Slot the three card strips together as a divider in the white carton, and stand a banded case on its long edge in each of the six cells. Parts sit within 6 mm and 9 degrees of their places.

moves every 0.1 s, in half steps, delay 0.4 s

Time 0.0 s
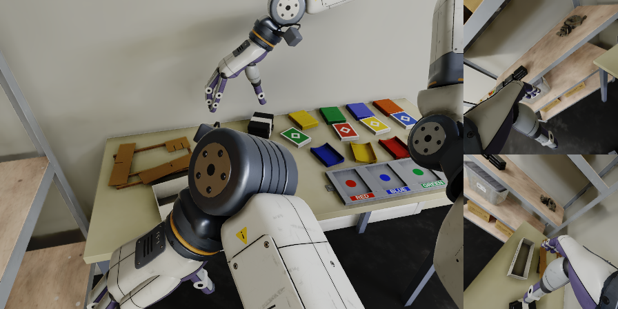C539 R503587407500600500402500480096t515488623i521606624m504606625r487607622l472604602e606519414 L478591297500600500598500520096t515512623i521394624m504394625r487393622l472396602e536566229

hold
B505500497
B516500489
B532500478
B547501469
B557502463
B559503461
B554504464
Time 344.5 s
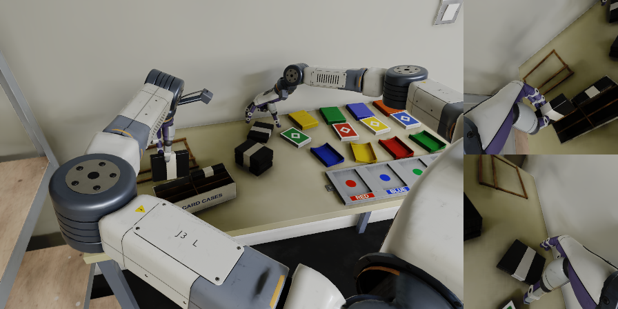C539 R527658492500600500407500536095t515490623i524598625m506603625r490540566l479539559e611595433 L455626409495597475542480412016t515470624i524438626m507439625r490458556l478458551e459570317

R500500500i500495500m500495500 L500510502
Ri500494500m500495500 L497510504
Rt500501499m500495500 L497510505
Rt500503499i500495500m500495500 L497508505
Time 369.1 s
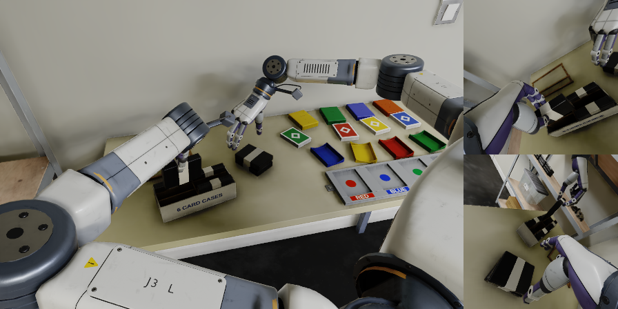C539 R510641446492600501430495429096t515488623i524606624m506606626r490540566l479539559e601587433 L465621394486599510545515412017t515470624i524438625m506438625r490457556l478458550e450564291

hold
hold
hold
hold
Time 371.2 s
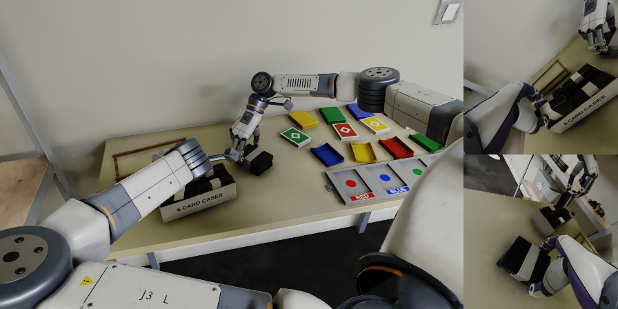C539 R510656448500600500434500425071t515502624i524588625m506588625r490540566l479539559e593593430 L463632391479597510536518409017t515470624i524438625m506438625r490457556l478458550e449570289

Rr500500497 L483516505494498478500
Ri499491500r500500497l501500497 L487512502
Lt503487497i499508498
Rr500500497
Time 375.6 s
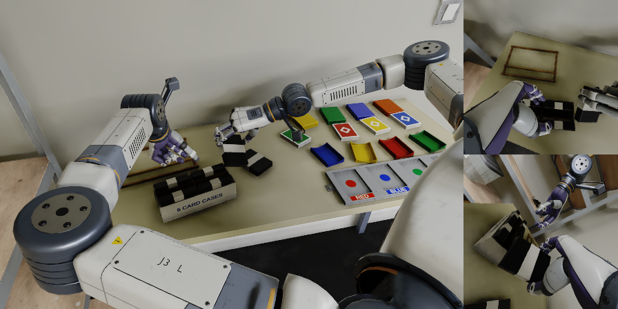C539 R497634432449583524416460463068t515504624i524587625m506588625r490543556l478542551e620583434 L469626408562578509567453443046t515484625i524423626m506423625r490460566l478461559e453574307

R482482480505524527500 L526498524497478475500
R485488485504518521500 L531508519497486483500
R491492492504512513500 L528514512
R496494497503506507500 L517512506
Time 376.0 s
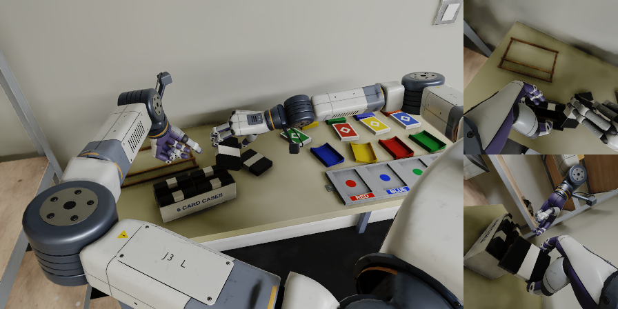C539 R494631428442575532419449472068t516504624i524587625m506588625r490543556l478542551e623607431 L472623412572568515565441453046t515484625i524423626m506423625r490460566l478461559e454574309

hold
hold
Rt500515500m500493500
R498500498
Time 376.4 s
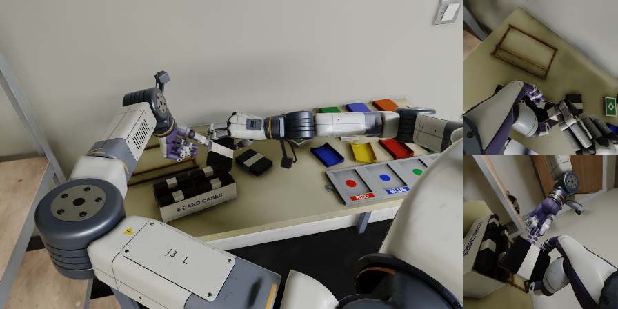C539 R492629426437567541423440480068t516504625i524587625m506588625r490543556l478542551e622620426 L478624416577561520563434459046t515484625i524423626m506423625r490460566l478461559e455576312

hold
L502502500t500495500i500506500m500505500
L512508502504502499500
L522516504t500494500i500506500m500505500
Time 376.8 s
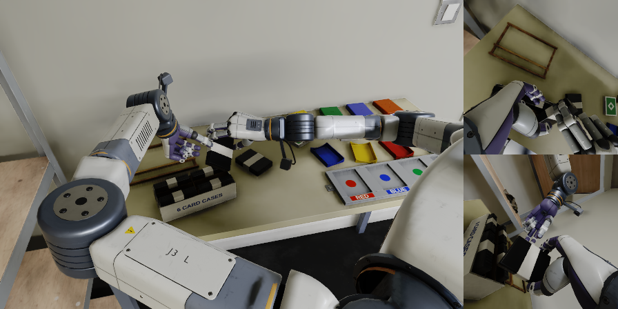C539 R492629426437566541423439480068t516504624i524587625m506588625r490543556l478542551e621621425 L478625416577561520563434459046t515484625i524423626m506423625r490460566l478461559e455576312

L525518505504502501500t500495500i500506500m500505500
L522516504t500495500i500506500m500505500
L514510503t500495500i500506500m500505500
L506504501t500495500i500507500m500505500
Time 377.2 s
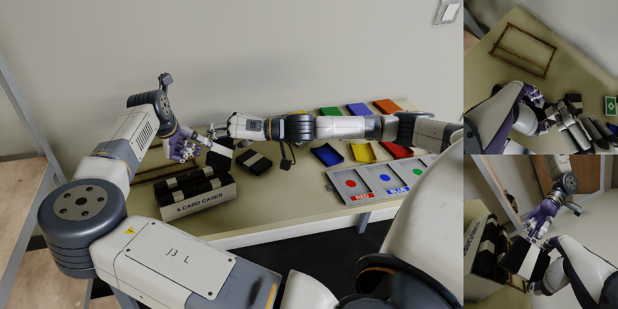C539 R492629426437566541423439480068t515504624i524587625m506588625r490543556l478542551e621621425 L479626416577560520562434458037t515480625i524428626m506427625r490460566l478461559e455577312

Lt500494500i500506500m500505500
Lt500494500i500507500m500505500
Lt500499499i499501499m500505500
Lt500500499i499501499m500505500
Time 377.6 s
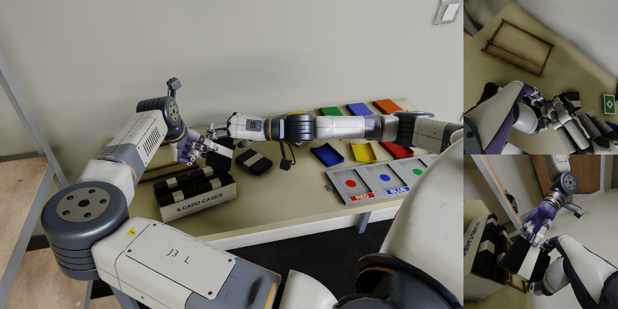C539 R492629426437566541423439480068t515504624i524587625m506588625r490543556l478542551e621621425 L483629417577561521563435457025t515474625i524435626m506433625r490460566l478461559e455578312

Lt500493498i499506498m500501499
Lt501486497i499509498m500502498r500500498l501499498
L500500500t501481495i499511497m500504497r500500497
Lm500506497l501500497
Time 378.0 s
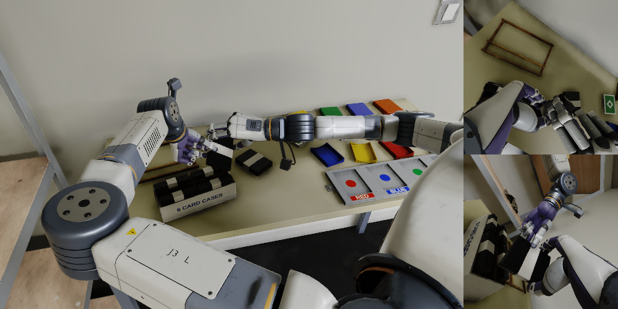C539 R492629426437566541423439480068t515504624i524587625m506588626r490543556l478542551e621621425 L483629417577561521563435457019t515472625i524437626m506438626r490460566l478461559e455578312

Li498512496m500507497r500500497l501500498
Li498512497r500500497l500500498
Rt500515500 Ll500500498
Rt500507500i500496500m500497500 Lr500500497l500500498
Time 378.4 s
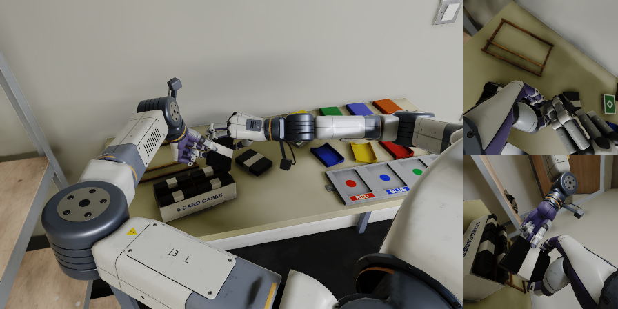C539 R492629426437566541423439480068t515504624i524587625m506588626r490543556l478542551e621621425 L483629417577561521563435457016t515470624i525438626m506438625r490460564l479460558e455578312

R500498500t500499500i500501500m500501500 L500498500
Rt500498500i500503500m500503500 Lr500499497l500499498
Rt500496500i500505500m500505500
R502498498t500489500i500512500m500512500r500499502l500499502 L500500500
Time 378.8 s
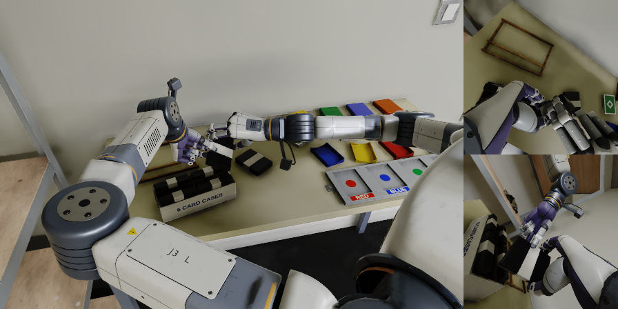C539 R492629426437566541423439480069t515504624i524587625m506588626r490543556l478542551e621621425 L483629417577561521563435457016t515470625i525438627m507438625r490460560l479460555e455578312

R509492496t500486498i500513500m500516500r500499504l500499503 L498504500t503483495r500499498l500499498
R521482488t500490498r500497505l501498506 L497502495495504503500
R533470480i500506499r500499506l501499503 L498498487491508506500
R536472485499494494500t500499500l500500502 L503492476485512513500t504483495r499498499
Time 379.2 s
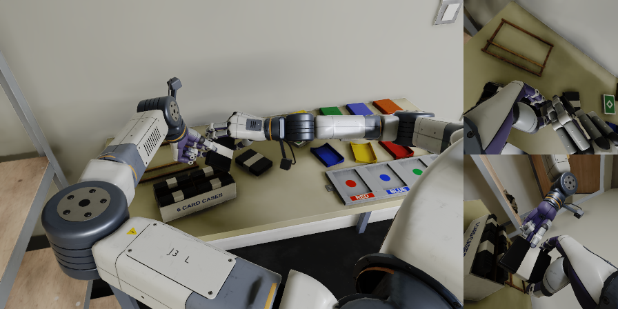C539 R492628426437566541423439480081t515497625i524594626m506594626r490543556l478542551e621621425 L483628417577561521563435457016t514470624i525439626m507438625r490459558l478460553e455578312

R535486501497488485500r500500504l500500502 L505488466480516518500
R527506518495482476500 L504486460477518524500e510456510
R519520528493480472500 L504486458475520523500e512454511
R514526531493478472500r500500501l500500502 L506486462480522527500
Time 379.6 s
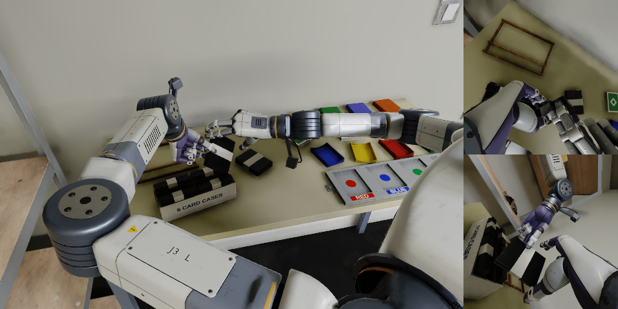C539 R497624423437567540423440479096t515488623i524604625m507606626r490541563l478540556e626618427 L482629414575564514563435458016t514470625i525439627m507438625r490458556l478459551e456576313

R512528533493478472500e492392521 L505486466486526528500
R512526533493480472500e489408514 L503486476496526530500
R512522533493482474500l501499501e480438508 L503488484505524527500
R511522529493482474500e479476504 L502490492511524527500
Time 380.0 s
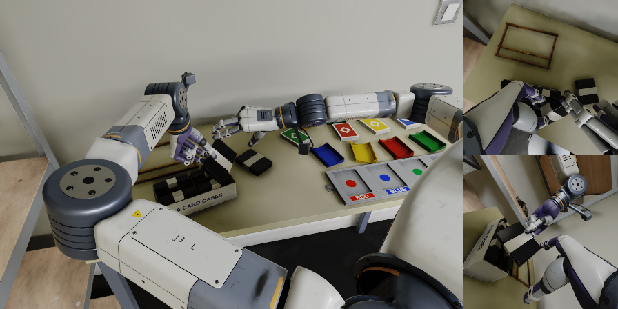C539 R501627427445577531417452471096t515487623i524604625m507606626r490540565l478540558e629600432 L483626406565576495568440458016t515470625i525439627m507438625r490457556l478459551e458568315

R509526526493480474500e477506502 L501492496515524526500
R509526526493478474500e473518501 L500490500520524524500t504483495
R511528529493476474500e465516501 L499492504524522523500
R511528529493476472500 L499492504526522524500
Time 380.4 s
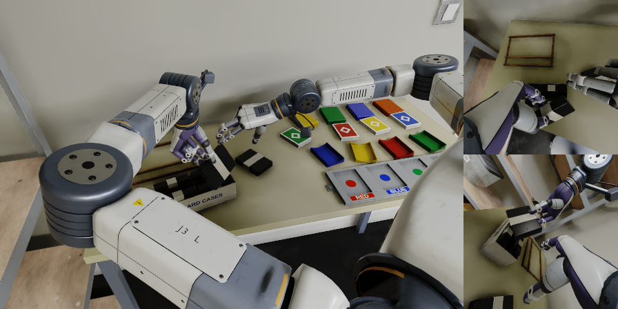C539 R504632433456587521414465462096t515487623i524604625m507606626r490540566l479539560e626587434 L483625402547587487570454446016t515470625i525439627m507438625r490457556l478459551e459563314

R510528531493478472500 L497492505528522522500
R508530530495478473500 L496492507528522522500
R510530531495478473500 L496494507529522520500
R508530530493478472500 L498494508526522522500
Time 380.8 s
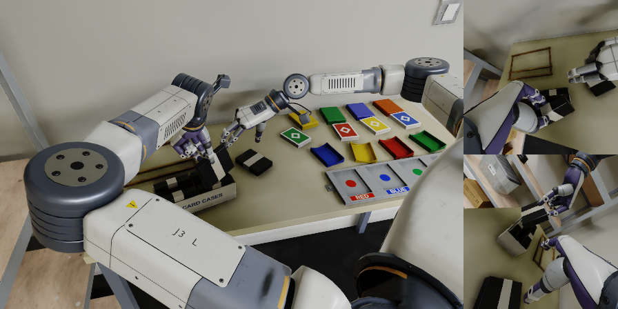C539 R506638438469594511416478451096t515487623i524604625m507606626r490540566l479539560e620590434 L482623403531595494567474430016t515470625i525439627m507438625r490457556l478459551e457560309

R510532531493480472500 L498496508527522520500
R509538528495482474500 L498498508527522520500e490508478
R508548522496484479500 L497502505527522520500
R505552515499488485500 L497510504521518517500
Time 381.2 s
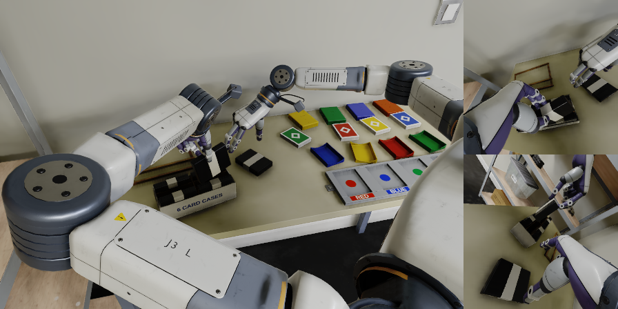C539 R509643443485599504421491439096t515487623i524604625m507606626r490540566l479539560e610591434 L481622405518598508558496419016t515470625i525439627m507438625r490457556l478459551e455561304

R503544507500494492500 L500520502514510511500
R501528504 L502524502505504503500t505483495i497511496
R502514500 L502516502
L500506500
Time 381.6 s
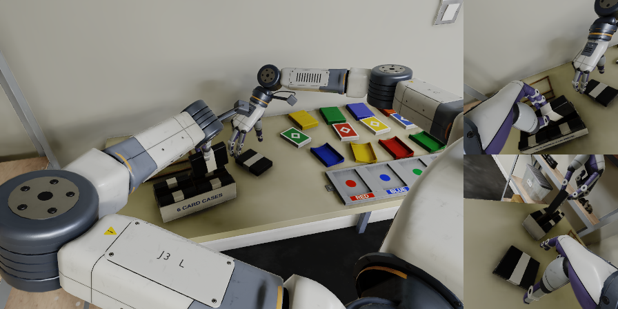C539 R511652447499600499428499431096t515487623i524604625m507606626r490540566l479539560e598594432 L480622407507597523545517412016t515470625i525439627m507438625r490457556l478459551e453563300

R500500500
hold
Rt500503501i500497501m500497500
R500510500t500505502i500495501m500495500 L498504502502504500500
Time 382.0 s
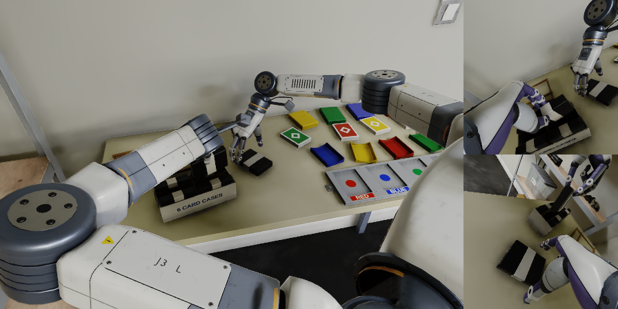C539 R511655448500600500428500431096t515487623i524604625m507606626r490540566l479539560e597595431 L480626407506597525543520412016t516470625i524439626m507439625r490457556l478459551e452566300

R498524502i500496500 L496508501504506499500
R498532502t500505501m500496500 L496514501504508499500
R498532502t500505500m500496500 L496520501502506498500t502483495m499505498
R500522500t500505500i500503498m500496500e498504498 L500520500
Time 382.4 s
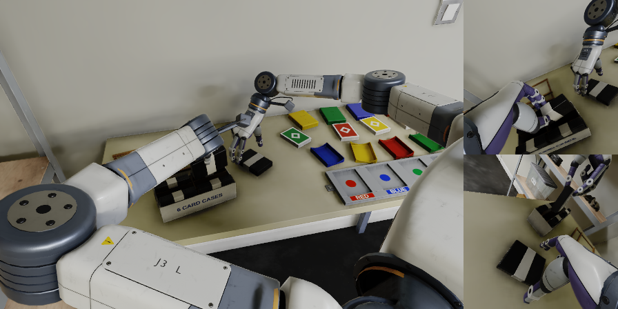C539 R511656448500600500428500431096t515490624i524601626m506604626r490540566l479539560e597596431 L480626407506597525543520412016t516470625i524439626m507439625r490457556l478459551e452566299

Rt500504500i500508498m500496500 L500518500
Rt500504500m500496500 L502510498
Rt500504500m500496500 L503510496
Rt500504500m500496500 L503508495
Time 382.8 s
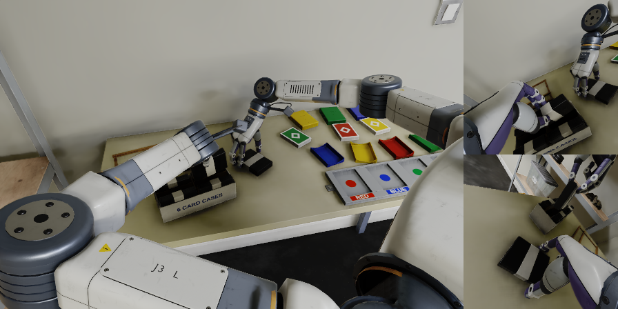C539 R511662448500600500428500431085t515497625i523595627m506598626r490540566l479539560e595598430 L479629407508596526539521411016t516470625i524439626m506439625r490457556l478459551e451569298

Rt500504500m500495500 L503508495
Rt499504500m500495500 L501508496
Rt499504500m500495500 L500508498496502497500
Rt500501500m500499500 L495508505489502496500e506480511
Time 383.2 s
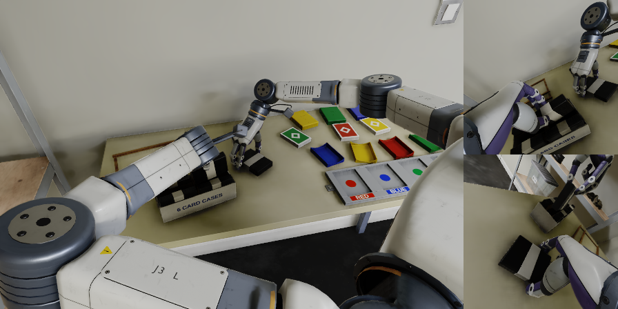C539 R511662448500600500428500431082t516502625i523603625m506594626r490540566l479539560e595598430 L480631407508596526539521411016t515470625i524439626m506439625r490457556l478459551e451571298

Rt500504500i500498500m500498499 L489506512481502494500e514468529
Rt501510500i500495501m500495499r500500497l500500498 L492508519476502497500e518466540
R500500500t501515500i500494502m500493499 L496508520475504501500e523472549
Rl501500497 L504510519478504506500
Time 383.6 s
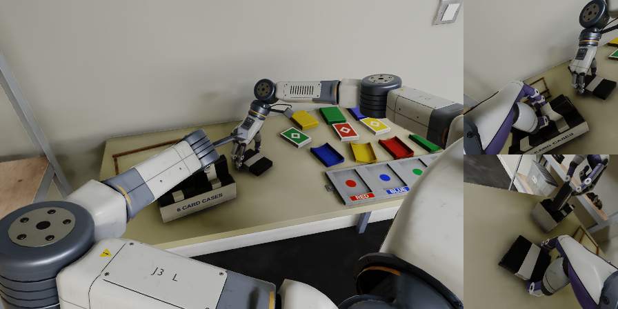C539 R511662448500600500428500431078t515504625i523603625m506590626r490540566l479539560e595598430 L480633406510597524539519410016t515470625i524439626m506439625r490457556l478459551e451570299

Rt500513499i500495501m500489499r500500497 L507512516482502511500
Rl501501497 L506512509488500508500
Rm500487499r500500497 L503506505
Rr500500497l500500498
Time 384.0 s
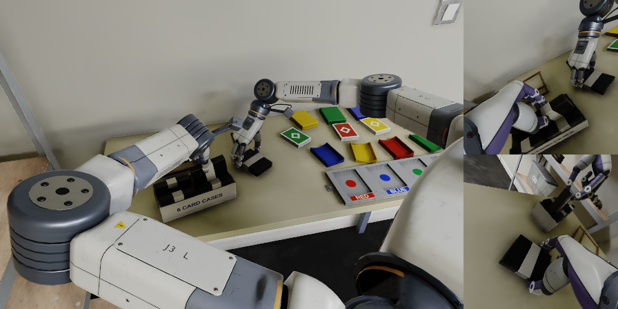C539 R511662448500600500428500431072t516508625i523598627m506591625r490540563l479539557e595598430 L479634409510599509537504407016t516470625i524439626m506439625r490457556l478459551e455565307

Rt499512500l500500498
Rm500489499r499501497l500500498
L502504500498500502500t502483495
L505516503497500505500
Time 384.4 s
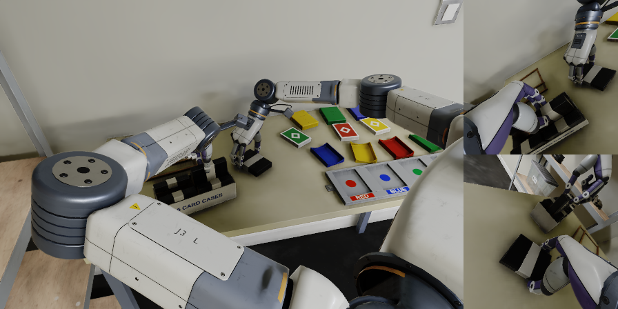C539 R511662448500600500428500431070t516508624i523594627m506591625r491540560l479540554e595598430 L480636410506600503537501407016t515470625i524439626m506439625r490457556l478459551e457564311

Rr500501499l500501499 L507528504497500505500
L507536504497500504500
L504532501
Rr500501499l500501499 L502520500500500502500
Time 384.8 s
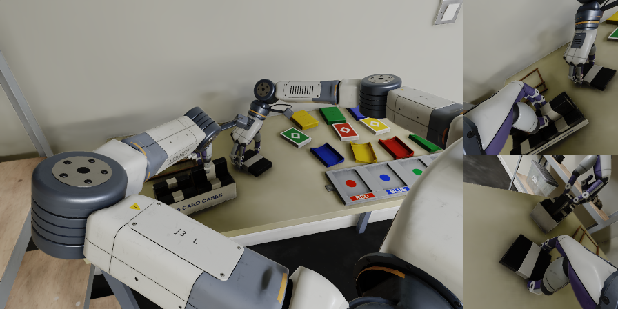C539 R511662448500600500428500431070t516508625i523594627m506591625r490541557l479540552e595598430 L480637410505600502537500407016t515470625i524439626m506439625r490457556l478459551e457564312

hold
hold
hold
R500498500 Lt501490498i499507498m500503499
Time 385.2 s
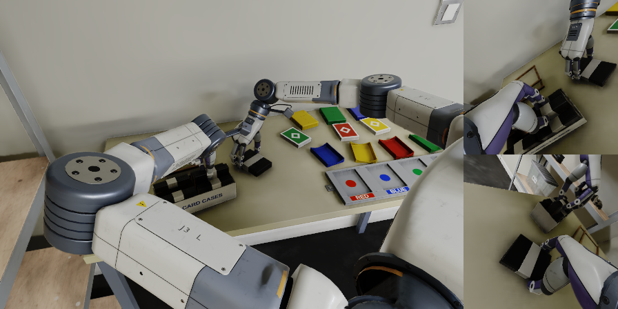C539 R511662448500600500428500431070t516508625i523594627m506591625r490542557l478541552e595598430 L481643411503600501537500407016t515470625i524439626m506439625r490457556l478459551e458567314

L498498500t500498500i500501500m500501500
Lt500502500i500498500m500498500
R500496500 L500496500t500503500i500496500m500496500
R500488500 L500488500t501507499i500489499m500492499r500501501l500501501
R500474500 L500476500500498498500t501514499i499484499m500486500r500501502l501502503e503480496
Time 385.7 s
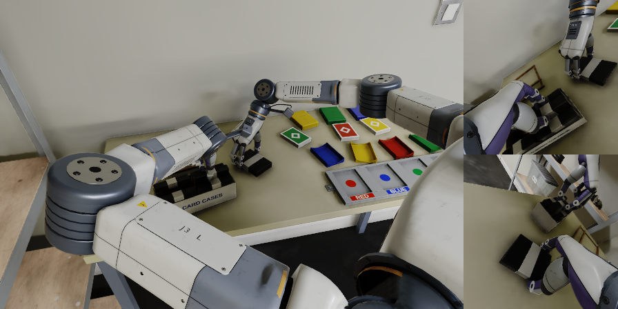C539 R511662448500600500428500431070t516508625i523594627m506591625r490542556l478542551e595598430 L481643411503600501537500407017t515471625i524439626m506438625r490457556l478459551e458567314

R496448497501504504500 L495456503497494493500t500510499i499488499r500502506l501502505
R491426492500508510500 L491444506496488487500r500501504
R484428487502516519500 L486448509494480480500i500499500r500501506
R479444482503522525500 L482462511491476474500r500501505l500500502
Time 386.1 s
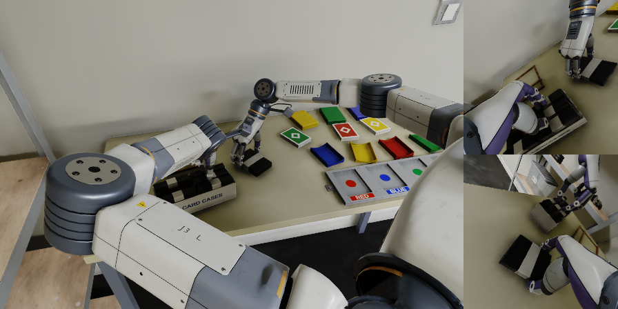C539 R511660448500600500428500431070t516508625i523594627m506591625r490542556l478542551e596597430 L481642411503600501537500407029t515476625i524431626m506432625r490457556l478459551e458566314

R476462477504526529500e563492511 L479472512489472471500
R474466476504528531500e555494509 L481474514492472470500t500499501l500500502
R474468476504528531500e554498505 L481474513491472472500r500500501
R474466476503528533500e548498504 L480474510491472472500l501500502
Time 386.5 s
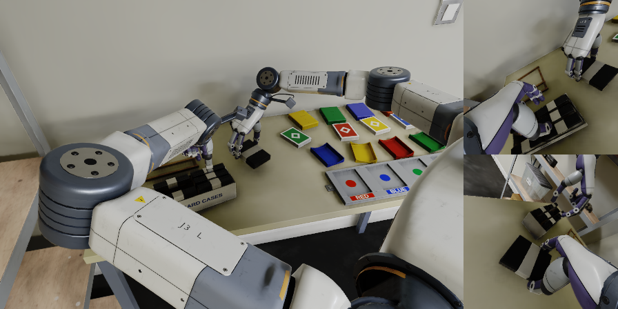C539 R508648446492600501423495436070t516508625i523594627m506591625r490542556l478542551e604593433 L479632412512599499545494411047t515484624i523422625m506423625r490459562l479461556e459562314

R474466476503526533500 L480476510491474472500
R474468476504526531500t498512499r499501500 L480478510492474470500
R472468478504528531500 L481476513492472470500
R474470478504528529500 L482476511491472472500
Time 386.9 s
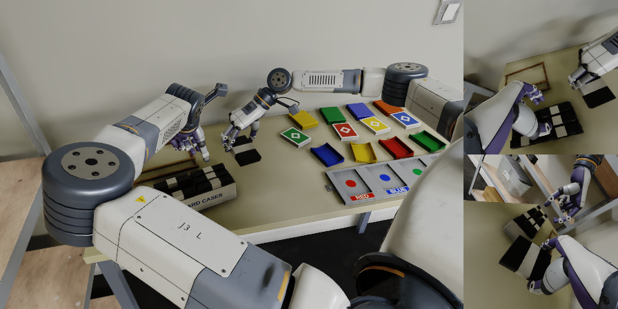C539 R503641442473596508415481450070t516508625i523594627m506591625r490542556l478542551e614592434 L476627414532595497558478421046t515484625i523422626m506423625r490460566l478461558e459564315

R478474479505524527500e508468502 L484480509493476476500
R482478476503516523500e508502500 L487484505494482480500
R484484476500512518500e511550496 L489488506495486485500
R481482482500514518500e510588490 L488486508495484483500
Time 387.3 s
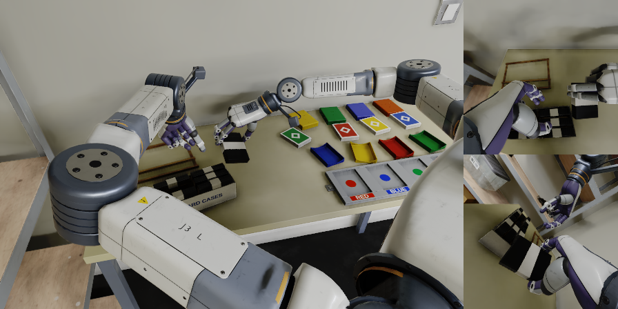C539 R497635439457589517413464465070t515507624i523594627m506591625r490543556l478542551e619588434 L473622416550587499565462434046t515483625i523422626m506423625r490460566l479461559e460566317

R477478483503520525500e502618480 L484482509492478478500
R473472482504526529500 L486480509493476474500
R473470480504526529500 L492488509493476476500
R477472483505524526500 L502498509494480480500
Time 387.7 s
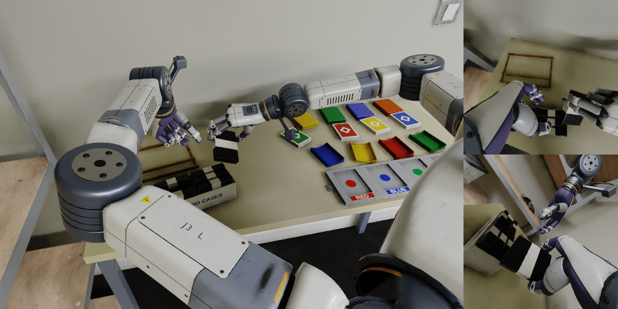C539 R493631434447581524416452474070t515507624i523594627m506591625r489543556l478542551e620594434 L471619418560580503567451444046t515483625i523422626m506423625r490460566l479461559e461567319

R484480489504518519500 L513510509495488487500
R491488494504512513500 L517514506
R496494497t501512499 L514512503
hold
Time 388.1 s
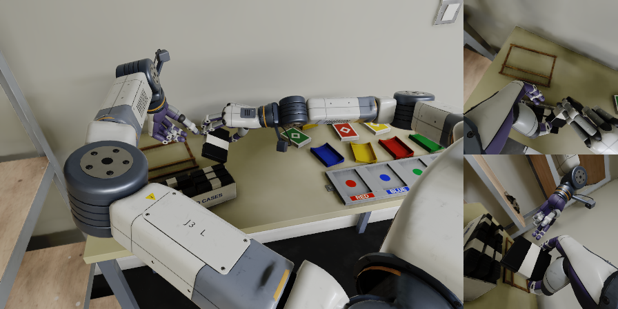C539 R488625431438570534422439485070t514507624i523594627m506591625r489543556l478542551e617617427 L469616420571569509566438457046t515483625i523422626m506423625r490460566l479461559e462568322

hold
hold
L506506501504504501500t500495500i500505500m500505500
L514512501508508502500
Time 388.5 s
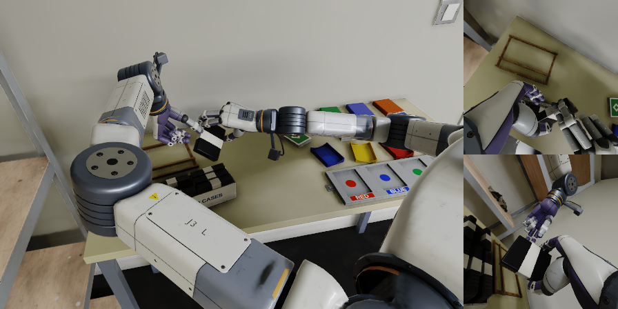C539 R486623430435565540426433490070t515507624i523594627m506591625r489543556l478542551e616623424 L472617421574567511565435460046t515483625i523422626m506423625r490460566l479461559e462570322

L520518502508508502500t500494500i500505500m500505500e495502495
L518516502t500495500i500506500m500505500
L512510502t500495500i500506500m500505500
Lt500495500i500506500m500505500
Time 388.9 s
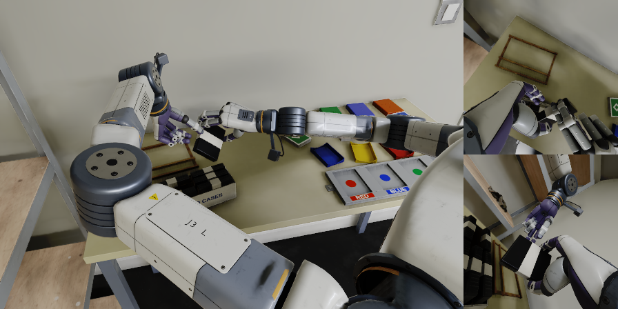C539 R486623430435565540426433489070t516507624i523594627m506591625r489543556l478542551e616623424 L473618421574567510564435459041t515481625i523425626m506425625r490460566l479461559e462570322

Lt500494499i500506499m500505500
Lt500494499i500506499m500505500
Lt500495500i500505500m500505500
Lt500501500i500499500m500505500
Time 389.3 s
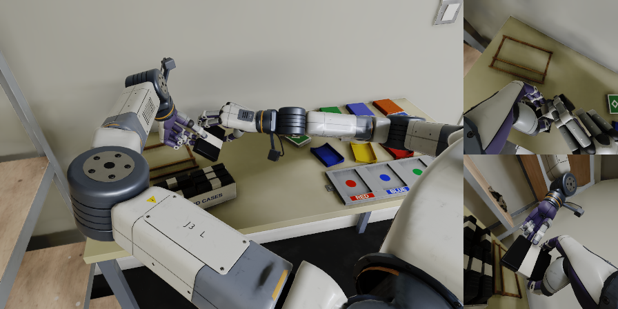C539 R486623430435565540426433489070t516507624i523594627m506591625r489543556l478542551e616623424 L476621421574567510563437455028t515475625i523432626m506431625r490460566l479461559e461570321

Lt500500499i500499500m501500500
Lt501494498i500502499m500501499
Lt501487497i499506499m500503498r500500497l500500498
Lt501485496i499507498m499506497l501500497
